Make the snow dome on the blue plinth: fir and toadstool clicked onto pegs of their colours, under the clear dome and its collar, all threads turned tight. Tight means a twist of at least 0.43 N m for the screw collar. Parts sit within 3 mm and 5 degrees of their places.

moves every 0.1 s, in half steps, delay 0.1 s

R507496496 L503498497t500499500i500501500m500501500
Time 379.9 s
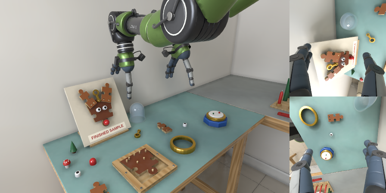C521 R536555442500600500448500586126t500425646i512574647m488574647e590471403 L475555431475588541545548425126t500575645i512426647m488426647e526496347

R507506494500516500500 L498498484498488499500t500491500i500509500m500509500
R510522493500540500500 L487498462495468497500t500488500i500512500m500512500
R517540495500568500500 L474496439495444495500t500489500i500511500m500511500
R531554500500592500500 L465496420494426493500t500489500i500511500m500511500
R553554512501604502500 L458496410495414491500t500489500i500511500m500511500
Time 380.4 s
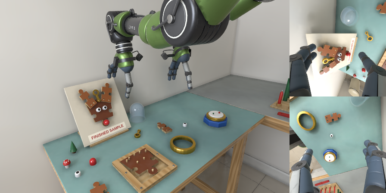C521 R537559442500600500468500595126t500425646i512574647m488574647e592474403 L472555425470589534559545433107t500563646i512439647m488439647e526497345

R583546529501604502500 L453496407497408490500t500489500i500511500m500511500
R609532546501592502500 L451496406499406488500t500489500i500511500m500511500
R626518558499578502500 L450496404500406485500t500489500i500511500m500511500
R636510568500568500500 L453498399500406484500t500489500i500511500m500511500
R640506570500564500500 L457498394499408482500t500489500i500511500m500511500
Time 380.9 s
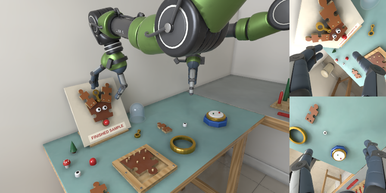C521 R554567449500600500530500595126t500425646i512574647m488574647e611494399 L462554407463592512590539480073t500546646i512456647m488456647e523501338

R636506568500560500500 L460498389498408480500t500494499i500505499m500505499
R628506564500556500500 L463498384498410478500t500497500i500503500m500503500
R609504554500546500500 L463498384500410479500t500494499i500505499m500505499
R585502543500536500500 L460498387503410481500t500488498i500510499m500510499
R556500528500524500500 L456498390506408484500t500496500i500503500m500503500
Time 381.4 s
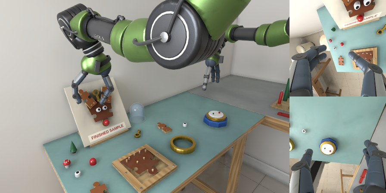C521 R579568462500600500563501577126t500425646i512574647m488574647e628503398 L454554385475597492590526536053t500535645i512465646m488465646e518504328

L454498390508408485500t500504501i500498501m500498501
L454498390509408489500t500507501i500495501m500495501
L454500390512408490500
L454498390512408492500
L455498392515408494500
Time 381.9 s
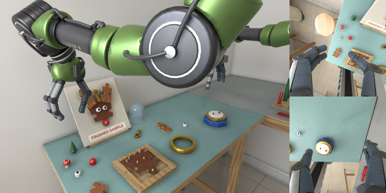C521 R584568465500600500569501572126t500425646i512574647m488574647e631504399 L446554364492599487553515583054t500536645i512465647m488465647e517507317

L457496392515408496500
L457498394514408498500
L462498403512418499500
L469498419511432501500
L478498444509454502500
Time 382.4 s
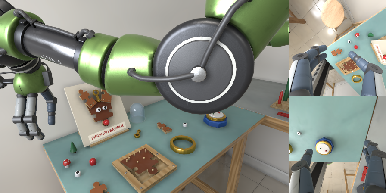C521 R584568465500600500569500572126t500425646i512574647m488574647e631504399 L437554344501600495497505600055t500537645i512465647m488465647e519511305

L489498468504474501500
hold
hold
hold
hold
hold
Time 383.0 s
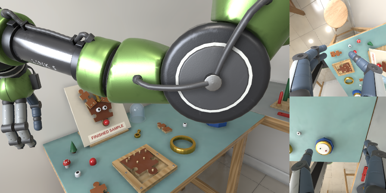C521 R583568465500600500569500572126t500425646i512574647m488574647e631503399 L435554339501600497481503598055t500537645i512465647m488465647e521512302

R503498497 L504498499
R505498496 L506496498
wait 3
R504498499
B504498500
B513494500
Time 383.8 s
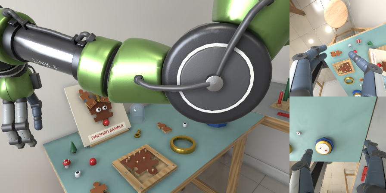C521 R584568465500600500569500572126t500425646i512574647m488574647e632504398 L435554339501600497481503598055t500537645i512465647m488465647e521512302

B525488500
R502504506500500500500 B536482500
B544478500
B547477500
B544478499
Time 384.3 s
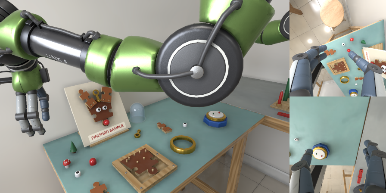C521 R583568479500600500569500572126t500425646i512574647m488574647e630504414 L434554353501600498481502598055t500537645i512465647m488465647e520512317

B536482499
B525487500
B513494501
hold
hold
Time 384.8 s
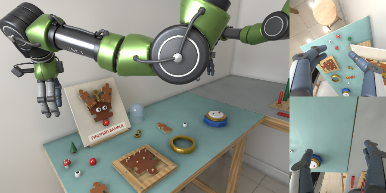C521 R581569499500600500569501572126t500425646i512574647m488574647e629505431 L433554374501600497481503598055t500537645i512465647m488465647e519512335

hold
hold
hold
hold
hold
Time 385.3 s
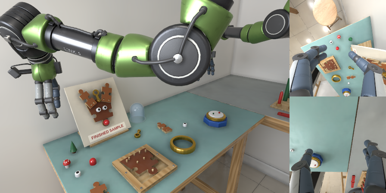C521 R581568497500600500569500572126t500425646i512574647m488574647e629504432 L432554372501600497481503598055t500537645i512465647m488465647e518512335

hold
hold
hold
hold
hold
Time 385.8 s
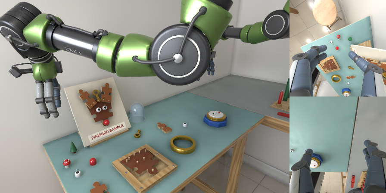C521 R581568498500600500569500572126t500425646i512574647m488574647e629504432 L432554372501600498481503598055t500537645i512465647m488465647e518512335

hold
L502518499t500495500i500505500m500505500
L504542499
L503576497t500495500i500505500m500505500
L504602499t500495500i500506500m500506500
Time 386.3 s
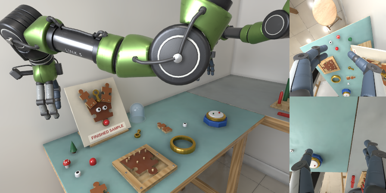C521 R581568498500600500569500572126t500425646i512574647m488574647e629504432 L432556373501600497481503598049t500533646i512468647m488468647e518512335

L502620499t500497499i500503499m500503499
L502630501t500491498i500507498m500507498
L502624499t500498500i500502500m500502500
L504614499t500495499i500505499m500505499
L504588499t500503501i500498501m500498501
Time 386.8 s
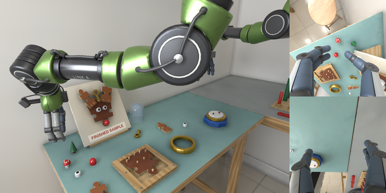C521 R581568498500600500569500572126t500425646i512574647m488574647e629504432 L432579373501600497481503598034t500525644i512475646m488475646e518512335

L504562499t500502501
L502534499
L502518499i500499500m500499500
hold
L502502499
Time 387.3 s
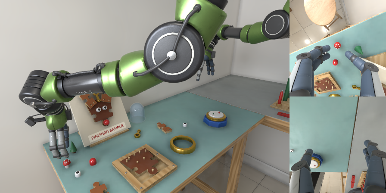C521 R581568498500600500569500572126t500425646i512574647m488574647e629504432 L432591373501600497481503598038t500528646i512473647m488473647e516511336

hold
hold
L501514498t500496500i500504500m500504500
L499530498t500496499i500502500m500502500
L499546498501498502500t500490497i500508498m500508498
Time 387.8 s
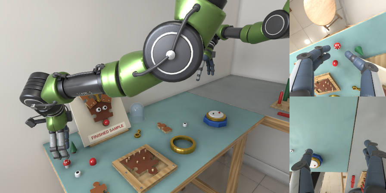C521 R581568498500600500569500572126t500425646i512574647m488574647e629504432 L432593373501600497481503598034t500526646i512475646m488475646e515511336

L498550499t500498500i500501500m500501500
L499546498t500493498i500506499m500506499
L501538498t500503501i500500501m500500501
L502522499t500498500i500502500m500502500
L504512499t500504502i500498501m500498501
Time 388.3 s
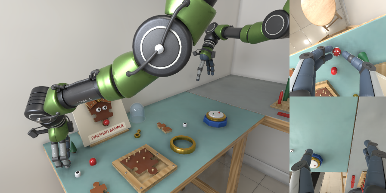C521 R581568498500600500569500572126t500425646i512574647m488574647e629504432 L431602373500600498480502598024t500520644i512480646m488480646e511508337

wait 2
Lt500501500
hold
Lt500495500i500504500m500504500
L502498499500502500500i500505500m500505500
Lt500495500i500505500m500505500
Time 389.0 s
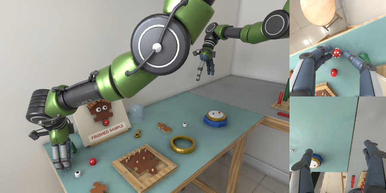C521 R581568498500600500569500572126t500425646i512574647m488574647e629504432 L432603373500600498480502598026t500522645i512479647m488479647e510508337

L502498499500504500500t500495500i500505500m500505500
L502496499500504500500t500495500i500505500m500505500
L502496499500504500500t500500499i500502500m500501500
L502494499500504500500t500492497i500506498m500506498
L504472499500508500500t500484493i500512495m500512495
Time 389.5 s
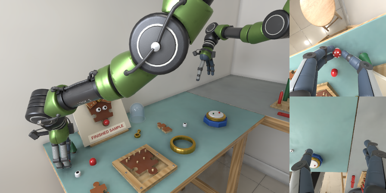C521 R581568498500600500569500572126t500425646i512574647m488574647e629504432 L431603373500600497482503598017t500517646i512484647m488483647e510507338

L511444503498512501500t500478490i500516493m500517493
L533416514498518501500t500480490i500516493
L563402526498522501500t500480491i500517493m500517493
L597412541498522499500
L625434552498522499500
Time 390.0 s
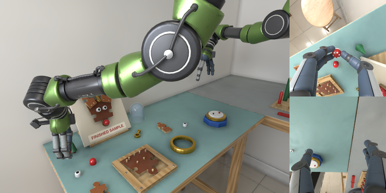C521 R581568498500600500569500572126t500425646i512574647m488574647e629504432 L435593375500600497491503600013t500515644i512485647m488484647e517511337

L642462560496520499500
L649482564498518499500
L651492565498518499500
L651496565498516499500
L651498565498516501500
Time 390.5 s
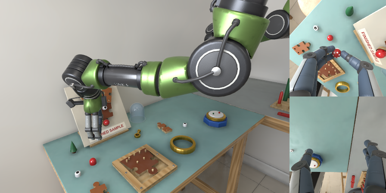C521 R581568498500600500569500572126t500425646i512574647m488574647e629504432 L460585386499600495504505600013t500515644i512485647m488484647e538518334

L651500565500516500500
L651500565500516500500
L651500565499516498500
L651500565499516498500
L651500565499516498500
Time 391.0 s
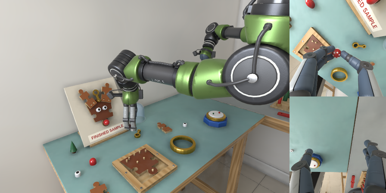C521 R581568498500600500569500572126t500425646i512574647m488574647e629504432 L489585399498600493515507599013t500515644i512485647m488484647e553520328

L650498566500516500500
L651498563500516500500
L649498564500516500500
L651500565499516498500
L650500566499516498500t500482492m500518492
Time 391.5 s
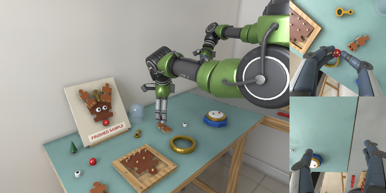C521 R581568498500600500569500572126t500425646i512574647m488574647e629504432 L518585412497600492526508596013t500515644i512485647m488484647e557520323

L650500566499516498500
L650500566500516500500
L651500565500516500500
L652498567500516500500
L651498565498516499500
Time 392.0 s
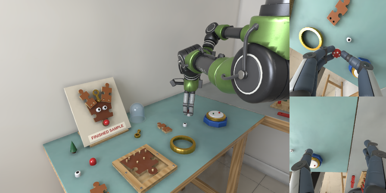C521 R581568498500600500569500572126t500425646i512574647m488574647e629504432 L547585425496600492536509593013t500515644i512485647m488485646e556520327

L650498566499516498500
L645498563499516498500
L625504554500514500500
L602512544500512500500
L566522527
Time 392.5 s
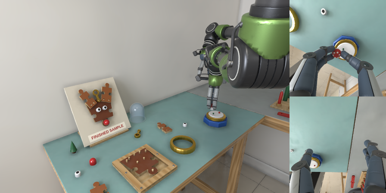C521 R581568498500600500569500572126t500425646i512574647m488574647e629504432 L575585438495599491545511588013t500515644i512485647m488485646e558519341

L537528512
L513522503
L504514499
hold
hold
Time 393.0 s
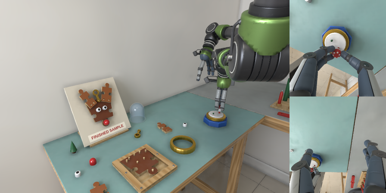C521 R581568498500600500569500572126t500425646i512574647m488574647e629504432 L584589441494599491548511587013t500515644i512485647m488485646e560518347

hold
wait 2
L497498497
L496500495
hold
Lt500482493i500518492
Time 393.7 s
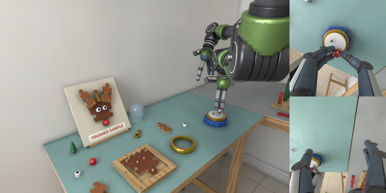C521 R581568498500600500569500572126t500425646i512574647m488574647e629504432 L584590441494599491548511587013t500515644i512485647m488485646e560518347

L499498498
L499498498
hold
hold
L500500500503500497500
L500504500507500496500
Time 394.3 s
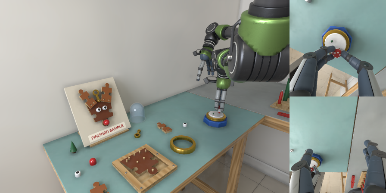C521 R581568498500600500569500572126t500425646i512574647m488574647e629504432 L584590441494599491548511587013t500516645i512485646m488485646e560518347

L500508500507500496500
L499512498
L501514498
L501514498
L501512498
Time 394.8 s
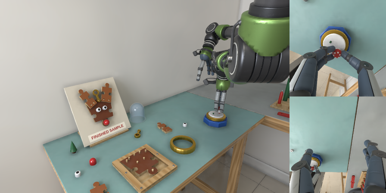C521 R581568498500600500569500572126t500425646i512574647m488574647e629504432 L584591441496600494548507587013t500516645i512485646m488485646e560518346

L499510498
hold
hold
hold
L499506498t500486494i500513495m500513495
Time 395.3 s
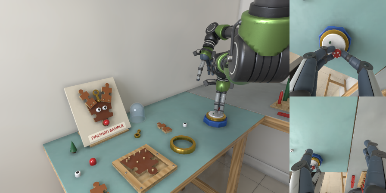C521 R581568498500600500569500572126t500425646i512574647m488574647e629504432 L584593441496600495548506587013t500515645i512486646m488485646e560518346

L499504498500502500500t500495499i500504499m500504499
L499502498500504500500t500501500i500499500m500499500
L499496496500502500500t500503500i500498500m500499500
L491476490500484500500t500504500i500498500m500498500
L476454482502466499500t500504500i500497500m500497500
L444448462502458499500t500510500i500491500m500490500
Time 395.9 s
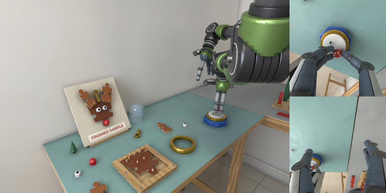C521 R581568498500600500569500572126t500425646i512574647m488574647e629504432 L583591441497600494546507588020t500520645i512482646m488482646e560518346

L408460441502460499500t500510500m500492500
L381476424500470500500t500506500m500494500
L368490415500478500500i500497500
L363496412500482500500
L362500410500484500500
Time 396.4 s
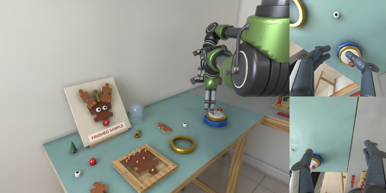C521 R581568498500600500569500572126t500425646i512574647m488574647e629504432 L564585430499600495525505597038t500529645i512474646m488474646e556520331

L363498412500484500500
L363498412501484502500
L363498412501484502500
L363500412501484502500
L363500412499486502500
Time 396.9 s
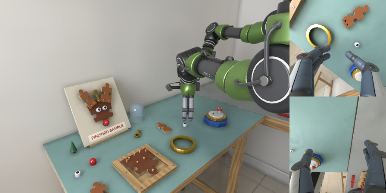C521 R581568498500600500569500572126t500425646i512574647m488574647e629504432 L537585413500600495515505599038t500529645i512474646m488474646e558520316

L363500412499486502500
L363500412499486502500
L360500411501484502500
L361500412501484502500
L360500411500484500500
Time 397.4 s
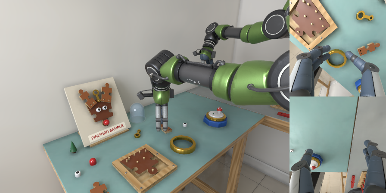C521 R581568498500600500569500572126t500425646i512574647m488574647e629504432 L511585396500600495505505600038t500529645i512474646m488474646e565519314

L361500412498486501500
L361500412498484501500
L358500417499482502500
L354500423499478502500
L348498441501472502500
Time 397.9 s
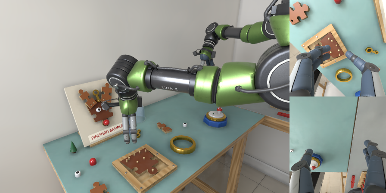C521 R581568498500600500569500572126t500425646i512574647m488574647e629504432 L484585380501600496493505600038t500529645i512474646m488474646e561520323

L344498461501464502500
L342498493500452500500
L344498521500442500500
L353498552501434502500
L362498572501430504500
